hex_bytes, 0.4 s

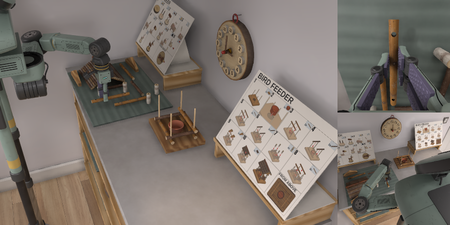R -287 927 1457, 0 100 0, -41 0 91, 14. Base. Camera 982, 0 57 82, 100 -1 0

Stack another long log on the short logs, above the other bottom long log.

6A14FA5D57F47F7498EE1800800800
